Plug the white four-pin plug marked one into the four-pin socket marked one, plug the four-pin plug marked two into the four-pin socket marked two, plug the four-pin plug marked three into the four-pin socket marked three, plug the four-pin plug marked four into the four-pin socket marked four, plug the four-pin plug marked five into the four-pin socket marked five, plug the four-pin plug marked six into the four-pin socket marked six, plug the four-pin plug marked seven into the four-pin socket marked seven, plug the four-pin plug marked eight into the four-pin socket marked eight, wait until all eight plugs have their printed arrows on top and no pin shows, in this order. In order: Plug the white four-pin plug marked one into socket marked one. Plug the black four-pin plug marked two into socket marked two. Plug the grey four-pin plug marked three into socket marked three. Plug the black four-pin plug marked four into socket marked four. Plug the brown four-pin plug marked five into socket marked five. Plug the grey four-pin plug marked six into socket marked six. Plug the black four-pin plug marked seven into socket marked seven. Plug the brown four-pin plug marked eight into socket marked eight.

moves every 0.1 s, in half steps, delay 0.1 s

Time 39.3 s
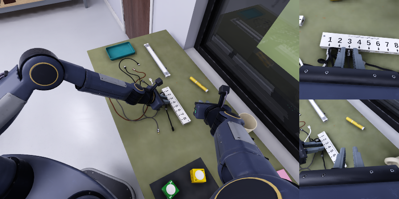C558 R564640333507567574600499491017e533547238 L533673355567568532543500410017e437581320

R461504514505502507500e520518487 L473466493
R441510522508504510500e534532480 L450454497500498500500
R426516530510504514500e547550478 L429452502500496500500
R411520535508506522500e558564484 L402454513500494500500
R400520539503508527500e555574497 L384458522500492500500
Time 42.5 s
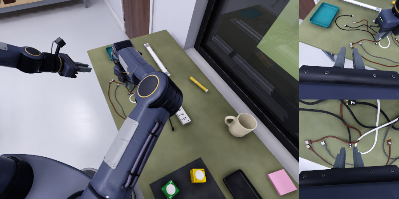C558 R484665369500600500585500448017e513582300 L440640376556567549567500425017e358548317

R500518488
R496528485500502500500
R494534487
R496534489
R497528491
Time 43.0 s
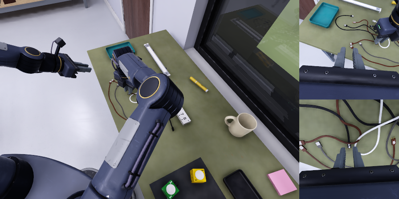C558 R483673366500600500584500446017e514584301 L440640376556567549567500425017e358548317

R499520496
R500512500
R504506503
R505502505
R507500507
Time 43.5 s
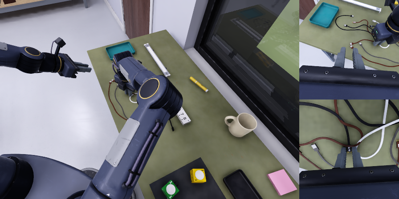C558 R484676366500600500584500446014e514586301 L440640376556567549567500425017e358548317

R505500507
R505500507
R504502503
R502502500
hold
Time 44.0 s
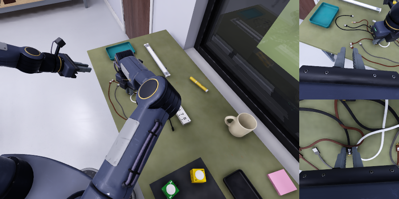C558 R484676368500600499584500446014e514587302 L440640376556567549567500425017e358548317

L500498498
hold
R502502500502500500486
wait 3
R500502498
hold
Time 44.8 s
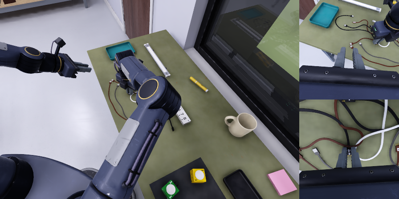C558 R485677368500600500584500446009e514587302 L440640376556567549567500425017e358548317

hold
hold
R495486491502498498500
R493472481507496495500
R495462471517490487500
R501462462524484478500
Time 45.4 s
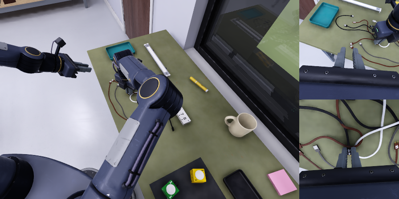C558 R484673366503600504586499448009e515580299 L440640376556567549567500425017e358548317

R508464453531474471500
R513468447534466465500
R517476448534460465500e487430459
R519482449533456463500e488444465
R525488452529452464500e497462471
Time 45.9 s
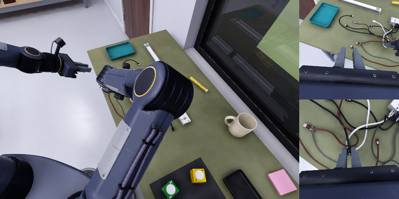C558 R487665354525590537595485473009e513560288 L440640376556567549567500425017e358548317

R526488458527446464500e508478475
R527492462523442463500
R529492464518440465500
R532494469512440466500
R534496469508436465500
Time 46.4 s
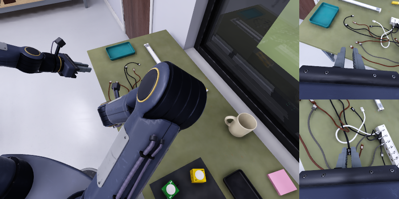C558 R494663343524571567588456516009e519556280 L440640376556567549566500425017e358548317

R533498473502436468500
R537500474498436467500
R538500478491436468500
R540502479483436469500
R543504485477440470500
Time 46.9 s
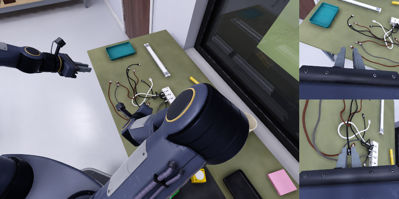C558 R504663336502569573549436559009e528553266 L440640376556567549566500425017e358548317

R546506490473440471500
R549506498468442472500
R547508508464446473500
R545510520458450474500
R542510530453454476500e482520558
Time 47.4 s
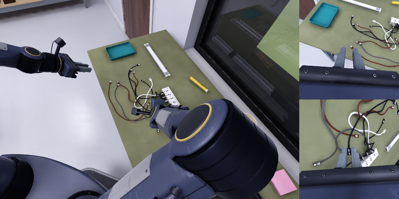C558 R517665336489587547493452587009e527551264 L440640376556567549567500425017e358548317

R539514535453462478500
R540518537453466478500
R537524531459474481500
R532526524466482486500
R526526517479490492500
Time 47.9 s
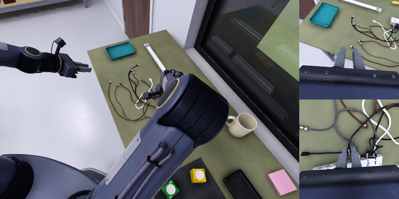C558 R527670346497600506459493591009e522563283 L440640376556567549567500425017e358548317

R523524510
R513516504
R504506501500500498500
hold
hold
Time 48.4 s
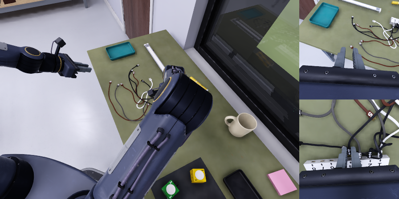C558 R531675348500600500457501590009e522567287 L440640376556567549567500425017e358547317

hold
hold
R498498498
hold
hold
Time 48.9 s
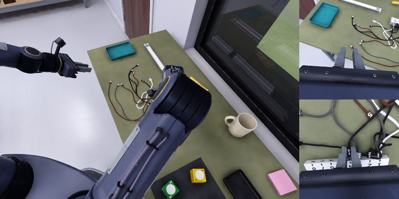C558 R531675348500600500457501590009e522567287 L440640376556567549567500425017e358548317

hold
R504498501
R508498503
R508498503
R506500501
R506500501
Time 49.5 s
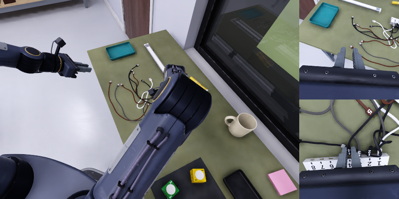C558 R533675349500600499457501590009e523568287 L440640376556567549567500425017e358548317

R506498501
R508498501
R508498501
R508498501
hold
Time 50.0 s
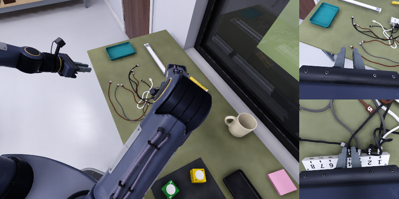C558 R533675349500600499457501590009e523569287 L440640376556567549567500425017e358548317

hold
hold
R508498501
R510498504
R513498504502500498500
R513498504
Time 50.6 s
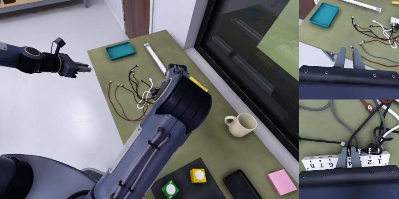C558 R534675350500600499457501590009e523570288 L440640376556567549567500425017e358548317

hold
hold
R504498501
R499498496
R497498495
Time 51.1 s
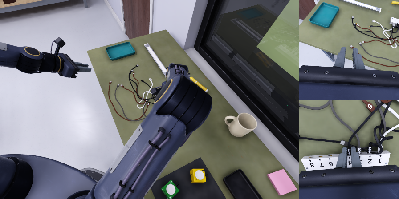C558 R534675350500600500457500590009e523569287 L440640376556567549567500425017e358548317

hold
hold
R499498496500500500514
R499498496500500502508
hold
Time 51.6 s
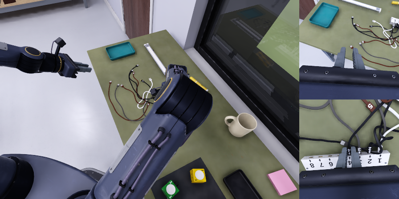C558 R534675349500600500457500590016e523569287 L440640376556567549567500425017e358547317

hold
R498498500
hold
R498496498 L503500496
R495480495 L514504490496498499500
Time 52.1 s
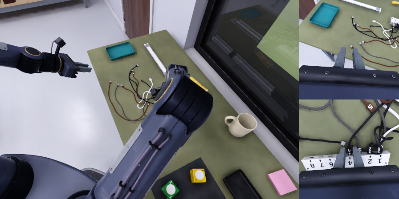C558 R534675349500600500457500590017e523569287 L440640376556567550567500425017e358548317

R493462491500502500500 L529508483494494497500
R500454488505512505500 L547514478490492496500
R511454486510524514500 L558520472487488496500
R519456483515538521500 L573524464484484497500
R523460482520548526500 L582528460482480501500
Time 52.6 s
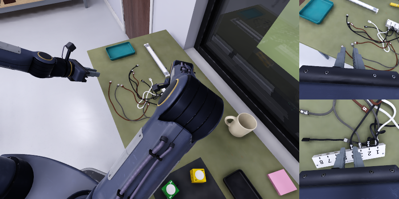C558 R535664346492599507473491596017e526561278 L454645370553570547573490432017e369549322

R525464484521556530500 L587528456481478505500
R527468484521560530500 L591528457484476507500
R527470486519560530500 L593530455490474510500
R529472487519560530500e531492440 L589532455496474511500
R529472487519562530500e529494440 L589530453502478511500e622532489
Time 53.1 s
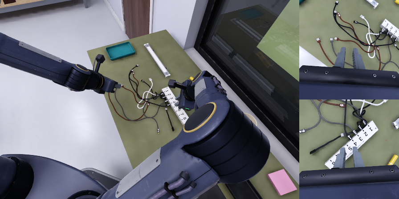C558 R543656343477591535530473591017e534557262 L478653359537579549587489452017e399553323

R529474487517562529500 L589528455508480510500
R527474486518560527500 L587526454515482507500
R529474487518562527500 L583528458518484503500
R529472485516562527500 L573528464516488499500
R531472483515562529500 L564530473514494498500
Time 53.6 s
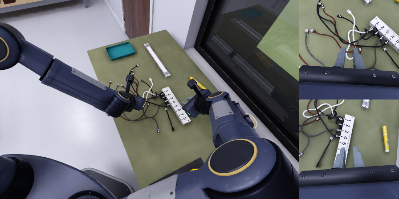C558 R551649339483578560581476554017e538554248 L501661347524574562594499465017e429564316

R534472482513560529500 L544530489511496498500
R534472482512560526500 L526528501506498499500
R534470482512556522500 L510518504
R532472481511546520500 L500504500
R529476483507536516500
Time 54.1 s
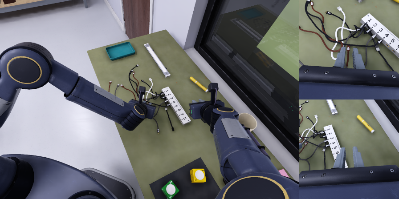C558 R561642335501568573600495504017e537550237 L508667346523571567594500467017e438571313

R523480486504526511500
R512488492 L498498500500500498500
R503494496502504500500
hold
R496498497500500500500
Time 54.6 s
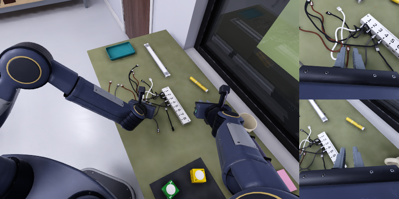C558 R564640333507567574600500491017e536549235 L508667346524571567594500467017e438571313

hold
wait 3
R496498499 L496498499
R494498501
L496498499
hold
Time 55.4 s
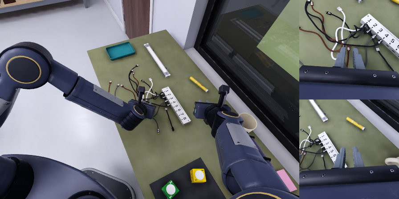C558 R564640333506567574600500492017e536549235 L508667346524571567594500467017e437571313

hold
L502510511500500500497
L506520523
L509528530500502500500
L509528530
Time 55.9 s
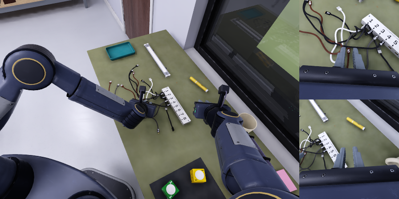C558 R564640333506567574600500492017e536549235 L509671351524571566594500467017e439575314

L504526521
L502518513
L501508504
hold
L498502500
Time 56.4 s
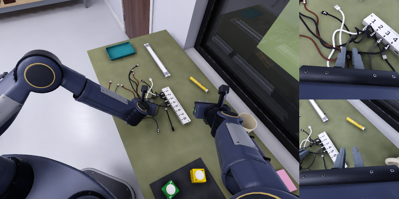C558 R564640333507567574600500492017e536549235 L510675354524571567594500466014e440579316

hold
L498502500500500500486
hold
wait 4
L499500496
L493496484496502497500
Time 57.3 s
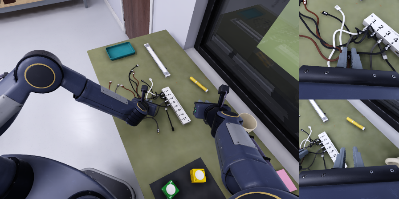C558 R564640333506567574600500492017e536549235 L510675354524571567594500466009e440579315

R496498499500500502500 L489488472493502495500
R488496498501502508500 L487476471486500485500
R478494498501504518500 L490464478476498475500
R470494497501508529500 L493456491467498466500
R466496498501510539500 L502454498460500461500
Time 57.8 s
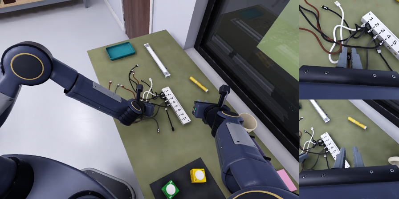C558 R561639333502567574599509489017e535548236 L508669348533575557593483467009e430570320

R460496497502512549500 L512454502457500456500
R458496497502516557500e510510502 L518458503454500451500
R460496497502520561500 L522462504454500451500
R460498497501522565500 L525464506454500451500
R460496497503524563500 L527466507454500451500
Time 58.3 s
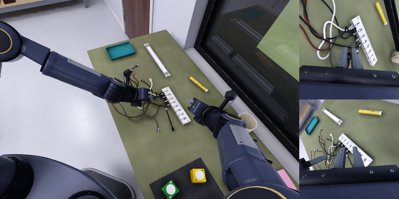C558 R551639333481561577580555476017e536550237 L513659349564572527576437485009e410572333

R460498495503526562500 L528468505454500451500
R458498495502530561500 L530466505455500454500
R456498496502532559500 L530464505457500456500
R456498496505534556500 L528464503464500461500
R452498498505538556500 L525470506469498468500
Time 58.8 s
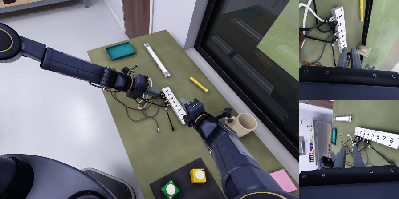C558 R541639332472545585530588463017e540553234 L521650351589545503544412517009e405579338

R447498503505542552500 L522474504478500476500
R447500511506542546500 L518478501485500483500
R455508527508540538500 L508486499
R462514542507536532500 L502494498497500495500
R476518555503522517500 L498498500500500498500
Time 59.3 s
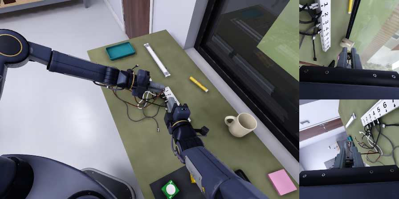C558 R528640336489531595477592468017e545560236 L526645352595530497530410531009e406584339

R488518559
R495514550
R496510534
R497504518
hold
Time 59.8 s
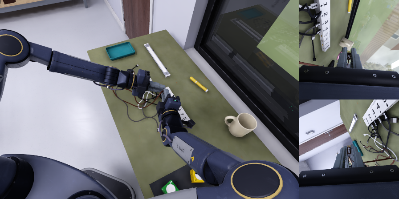C558 R526644349494530595471591470017e547566247 L526645352595530497529409531009e406584340

L498498498
hold
R496498497500500500483
hold
hold
hold
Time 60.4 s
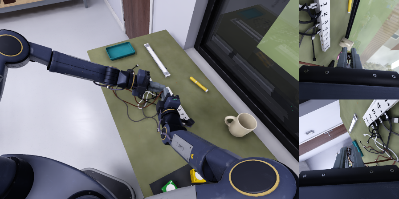C558 R526644349494530595471591470011e547566247 L526645352595530497529409531009e406584340

hold
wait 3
L496496499500500500515
hold
L498498498
L498498498
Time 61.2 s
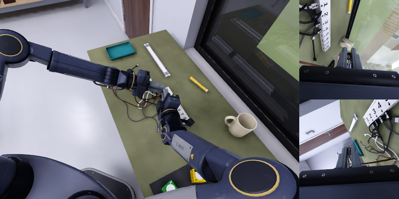C558 R526644349494529595471591470009e547566247 L526645352595530497530410531009e406584339

hold
hold
R498496500 L486496500
L470490499
L451486502506502503500
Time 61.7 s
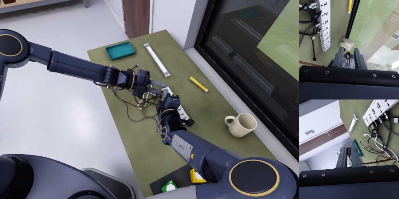C558 R526644349494530595471591470009e547566247 L524644352595530497530410531024e403582340

L440484504515504507500
R499506496496500499500 L432484506526506513500
R502522490492500501500 L427486510537510519500
R504532487482498499500 L425486513547514522500
R505536485465496500500 L428490516552514525500
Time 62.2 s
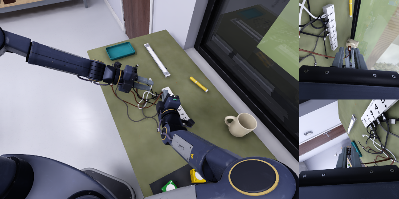C558 R526647348494534594471589466009e547566247 L508641354591541500540409508024e393568336

R503534484450490497500 L432494519554514528500
R503534484439484491500 L434496519554514528500
R507536483434478480500 L436496517554516528500
R507534483439474467500 L438496516554516530500
R507534485447472456500 L438496518554516530500
